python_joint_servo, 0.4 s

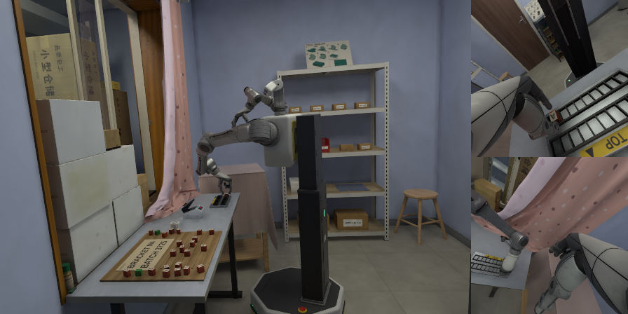R joints 88 90 -42 133 -85 93 -113, 407 -242 483, 0 0 -100, 100 0 0, 104, tips 9 -10 133, 25 112 135, 7 113 135, -11 113 131. L joints 88 4 -124 51 -19 68 52, 505 -131 52, -1 1 -100, 94 34 -1, 16, tips 15 -28 134, 16 -74 136, 7 -47 77, -11 -43 70. Torso joints 734. Base. Camera -474 1725 598, 43 -89 -14, -90 -42 -7
right.servo_j([1.529, 1.573, -0.729, 2.322, -1.475, 1.618, -1.978])
right.gripper.move(0.104)
right.move_thumb(0.009, -0.010, 0.133)
right.move_index(0.025, 0.112, 0.135)
right.move_middle(0.007, 0.113, 0.135)
right.move_ring(-0.011, 0.113, 0.131)
left.servo_j([1.538, 0.072, -2.159, 0.891, -0.335, 1.180, 0.909])
left.gripper.move(0.016)
left.move_thumb(0.015, -0.028, 0.134)
left.move_index(0.016, -0.074, 0.136)
left.move_middle(0.007, -0.047, 0.077)
left.move_ring(-0.011, -0.043, 0.070)
torso.move(0.734)
base.move(0.000, 0.000, 0.000)

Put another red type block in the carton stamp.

right.servo_j([1.532, 1.569, -0.730, 2.322, -1.476, 1.621, -1.975])
left.servo_j([1.598, 0.240, -2.124, 1.157, -0.362, 1.046, 1.008])
left.move_index(0.016, -0.074, 0.135)
left.move_middle(0.007, -0.047, 0.080)
left.move_ring(-0.011, -0.043, 0.071)
